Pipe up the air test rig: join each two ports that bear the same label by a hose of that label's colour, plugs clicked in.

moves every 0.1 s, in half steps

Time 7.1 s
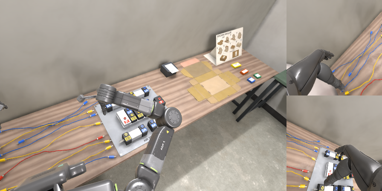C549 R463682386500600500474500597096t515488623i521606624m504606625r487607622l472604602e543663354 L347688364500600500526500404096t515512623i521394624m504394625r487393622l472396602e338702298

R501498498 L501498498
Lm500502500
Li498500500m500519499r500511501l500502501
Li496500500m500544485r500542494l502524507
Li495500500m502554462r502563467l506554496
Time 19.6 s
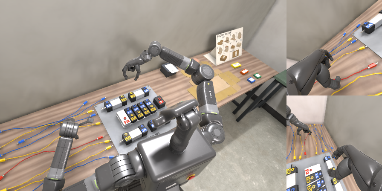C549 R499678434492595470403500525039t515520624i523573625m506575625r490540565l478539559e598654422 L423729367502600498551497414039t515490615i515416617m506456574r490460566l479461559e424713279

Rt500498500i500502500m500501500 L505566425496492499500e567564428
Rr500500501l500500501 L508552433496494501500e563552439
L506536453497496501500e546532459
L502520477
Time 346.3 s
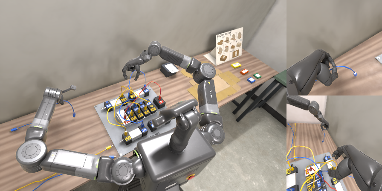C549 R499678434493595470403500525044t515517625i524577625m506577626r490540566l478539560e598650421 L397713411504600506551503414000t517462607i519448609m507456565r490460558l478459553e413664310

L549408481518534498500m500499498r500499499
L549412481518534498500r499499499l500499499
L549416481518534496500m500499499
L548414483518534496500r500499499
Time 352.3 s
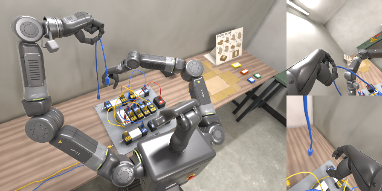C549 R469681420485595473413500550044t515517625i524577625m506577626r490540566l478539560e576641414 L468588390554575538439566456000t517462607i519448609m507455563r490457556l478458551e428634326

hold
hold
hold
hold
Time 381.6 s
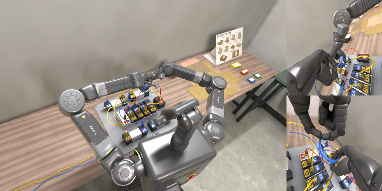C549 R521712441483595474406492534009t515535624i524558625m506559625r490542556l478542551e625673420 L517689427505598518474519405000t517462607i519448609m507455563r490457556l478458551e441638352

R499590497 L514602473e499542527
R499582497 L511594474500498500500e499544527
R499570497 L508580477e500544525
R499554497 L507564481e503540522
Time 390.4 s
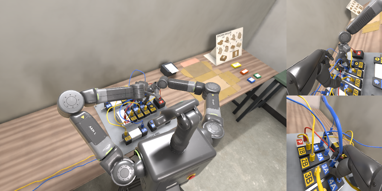C549 R520742441486596474406495534029t515525625i524569625m507569625r490540566l478540557e623686421 L518694418504598518475519405044t515493620i515413621m506456575r490460566l479461559e440639351

R504480508r500500501 L461404465498498499500e473464438
R507464515m500499500l500500502 L448418454498496499500e465474429
R510450520l501499502 L436442442494492500500
R512438519 L429464431491490501500
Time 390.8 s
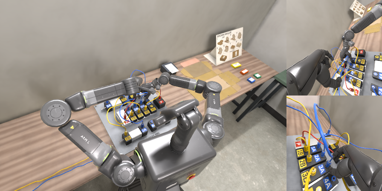C549 R522734445486596474406495534028t515525624i523569625m506568625r490540566l479539559e623684421 L507679408504599516479516404044t515493620i515413621m506456575r490460566l479461559e433634336

R519420511 L422482426489488502500
R523408502e519458494 L419492423487488502500
R523402493r499501499e520454492 L419498428487486502500
R523398493e518454491 L416502431487486502500
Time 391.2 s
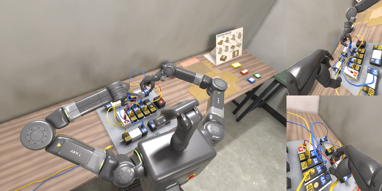C549 R527715445486596475406495534028t515525624i523568625m507568625r490540566l479539560e627676420 L490677392502600508488508401044t515493620i515413621m506456575r490460566l479461559e423638319

R520398496 L415510439487486502500
R515396501 L410518448487488502500
R508396503 L405528456489488502500
R497398501r501500500 L403538462489490500500
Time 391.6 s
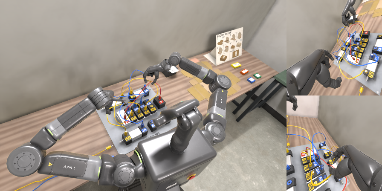C549 R529694446486596474406495534028t515525624i523568625m507568625r490541566l479539560e628668419 L471682381502600500497500400044t515493620i515413621m506456575r490460566l479461559e416649302

R479408495499498497500e466454507 L404548465491490501500
R458424486499496497500e450454510 L409554464493492502500
R440446477499494497500e440466513 L415562464493494502500
R429466473497494497500e432476514 L418568463493494502500
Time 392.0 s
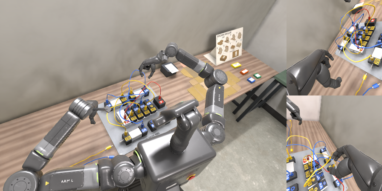C549 R520680442488596473405497531028t515525624i523568625m507568625r491541566l479539560e619660421 L452694373502600495502494400044t515493620i515413621m506456575r490460566l479461559e414665287

R421478471499494497500e428474511 L421566460495494502500
R421492471499494497500e429484509 L428570452495494502500
R430496471498494499500e432488508 L437570444496494501500
R441496475498496499500e444490504 L443572438496494501500
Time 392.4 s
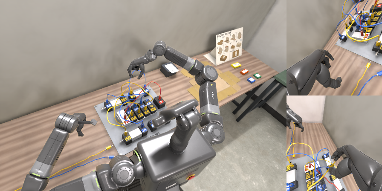C549 R503678436492595471404500527028t515525624i523568625m507568625r491541566l479539560e604656422 L437710362502600491507491401044t515493620i515413621m506456575r490460566l479461559e417679271

R458498481498498499500e460492501 L456572432495494502500e541568423
R474500489500498500500 L474570428495494502500
L497570423495494502500
R501498498 L511570419495494502500
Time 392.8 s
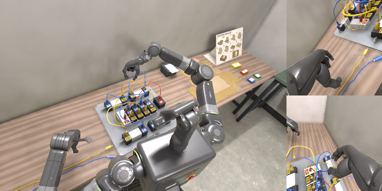C549 R498678434492595471403500525028t515525624i523568625m507568625r491541566l479539560e597655422 L433725346502599488511488401044t515493620i515413621m506456575r490460566l479461559e428693255

R503498499 L515568425496496501500e575546424
L507564437496496501500e569538441
L494550458496496501500e548520459
L487534476e528512480
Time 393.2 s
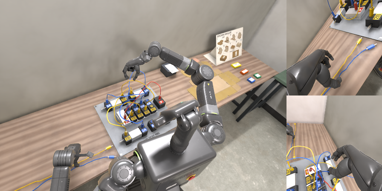C549 R498678434492595471403500525028t515525624i523568625m507568625r491541566l479539560e597655422 L433738334502599485514485402044t515493620i515413621m506456575r490460566l479461559e442700242

L491516490498498499500e511504493
hold
hold
hold
hold
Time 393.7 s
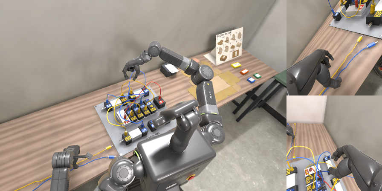C549 R498678434492595471403500525028t515525624i523568625m507568625r491541566l479539560e597655422 L432739333502599485515485402044t515493620i515413621m506456575r490460566l479461559e444701241

hold
R505500504
L504498501
hold
hold
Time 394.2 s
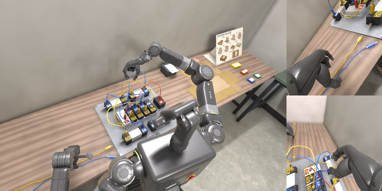C549 R499678434492595471403500525028t515525624i523568625m507568625r491541566l479539560e598655422 L432739333502599485515485402044t515493620i515413621m506456575r490460566l479461559e444701241

R502500501
hold
Rt500494500i500506500m500506500 L502502501t500496495i500506492
Rt500491500i500508500m500509500 L502508501500502500500t501489487i501511487
L502518501499506502500t501489488i501511489
L504530501499508502500t501490492i502510495
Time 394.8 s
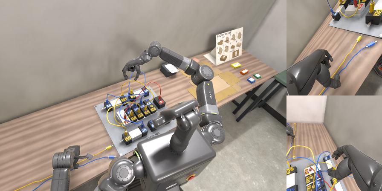C549 R499678434492595471403500525043t515518624i523576625m507576625r491541566l479539560e598655422 L432741333502599485513485402028t516483609i516424609m506456575r490460566l479461559e444700241

L497540503500510500500t501492498i501509499e501504503
L483548507500512500500t501490500i501512500e495506507
L483552507500512500500t501492500i501505500
L499552504500514500500i501505500
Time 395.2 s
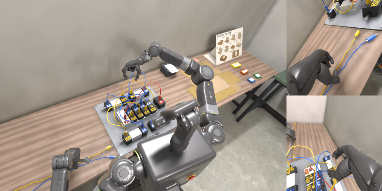C549 R499678434492595471403500525045t515517624i523576625m507577625r491541566l479539560e598655422 L430751334501599484505484401011t517472607i518436608m506457574r490460566l479461559e443701242

L515548499500512500500i500501499
L522542497500510500500t499504499i500504498m500500499r500500499e505506498
L518538498t500502500i500502500m501500500r499500500e503504499
L509530499500504500500t500498500i500500501m501500500r499500500e496494501
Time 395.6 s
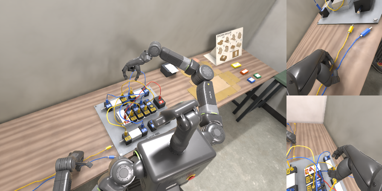C549 R499678434492595471403500525045t515517624i523576625m507577625r491541566l479539560e598655422 L433761334500599484498484401010t517473606i518438607m506457574r490460566l479461559e443701242

L503524499t500497499i500501499m500500499r500500499e490486503
L502518501t500499500i500501500m499500500r501500500e490486503
L502514501t500499500i500502500e490486503
L502510501t501496499i501504499m500500499r500500499l500500499e490486503
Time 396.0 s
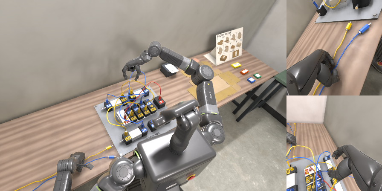C549 R499678434492595471403500525045t515517624i523576625m507577625r491541566l479539560e598655422 L433765334500599484496484401007t517470606i518439607m506457574r490460566l479461559e441698243

L502508501t500499500i500500501m500500501r499500500l500501500e490486503
Lt500499500i500498501
Li499496502r500500501l500500501
hold
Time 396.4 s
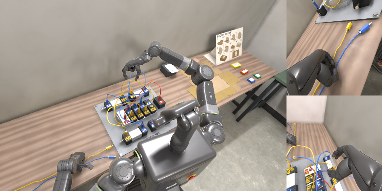C549 R499678434492595471403500525045t515517624i523576625m507577625r491541566l479539560e598655422 L433766334499599485497485401004t518468606i518441607m506457574r490460566l478461560e440696243

Li499496502
Lt500495500i500503501
hold
L501506498497500501500i500503501
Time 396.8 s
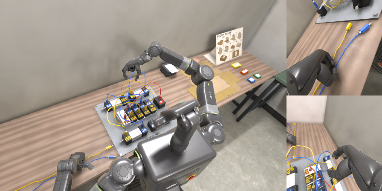C549 R499678434492595471403500525045t515517624i523576625m507577625r491541566l479539560e598655422 L433766334499599485497485401000t518464606i518442607m506457574r490460566l478461560e440696243

L501506496t500498500i501504500
hold
Lt500498500i500502500
Lt500498500i500499500
Lt500497500
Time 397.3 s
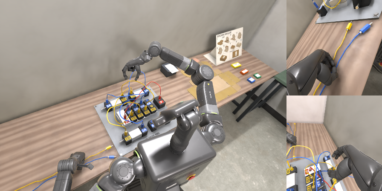C549 R499678434492595471403500525045t515517624i523576625m507577625r491541566l479539560e598655422 L433766334499599485497485401000t518461606i519443607m506457575r490460566l478461560e440696243

Lt500497500
Lt500496500
Li500499501
Lt500496500
hold
Lt500497500
